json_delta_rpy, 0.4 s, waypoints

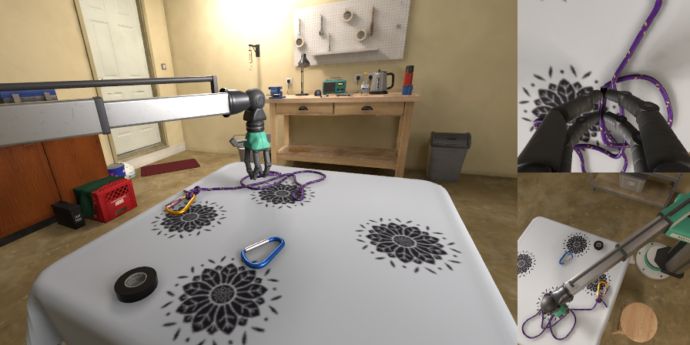R 591 908 770, 0 0 -100, -79 61 0, 4, tips 18 -10 148, 18 11 148, -18 7 147, -18 -14 147. Camera 959 167 1072, -41 84 -34, 90 42 -5

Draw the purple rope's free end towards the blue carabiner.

{"arm": {"position": {"x": 69.1, "y": -75.2, "z": 0.2}, "rotation": {"roll": 0.1, "pitch": 0.1, "yaw": 1.4}, "grip": 0.00, "thumb": {"thumb_x": 0.0, "thumb_y": 12.7, "thumb_z": -5.8}, "index": {"index_x": 0.0, "index_y": -17.6, "index_z": -7.8}, "middle": {"middle_x": 0.0, "middle_y": -15.9, "middle_z": -7.7}, "ring": {"ring_x": 0.0, "ring_y": 15.0, "ring_z": -6.6}}}
